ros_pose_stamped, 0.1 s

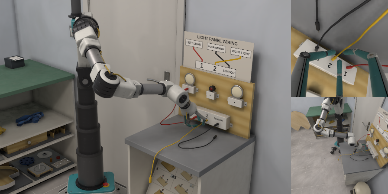R 598 -314 56, 50 46 -73, -69 72 -2, 26, tips 0 -19 200, 17 10 199, -17 10 200. Base. Camera 101 -2185 927, 10 93 -35, 99 -11 0
pose: {position: {x: 0.5984, y: -0.3140, z: 0.0564}, orientation: {x: -0.352, y: 0.860, z: 0.128, w: 0.345}}
gripper: {position: 0.0264}
thumb: {thumb_x: 0.0000, thumb_y: -0.0194, thumb_z: 0.1997}
index: {index_x: 0.0167, index_y: 0.0099, index_z: 0.1993}
middle: {middle_x: -0.0173, middle_y: 0.0100, middle_z: 0.1997}
base: {forward: 0.0000, left: 0.0000, turn_left: 0.000}

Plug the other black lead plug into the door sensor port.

pose: {position: {x: 0.5921, y: -0.3253, z: 0.0651}, orientation: {x: -0.379, y: 0.887, z: 0.092, w: 0.247}}
gripper: {position: 0.0265}
thumb: {thumb_x: 0.0000, thumb_y: -0.0200, thumb_z: 0.1997}
index: {index_x: 0.0172, index_y: 0.0095, index_z: 0.1992}
middle: {middle_x: -0.0174, middle_y: 0.0101, middle_z: 0.1996}
base: {forward: 0.0001, left: 0.0001, turn_left: 0.000}
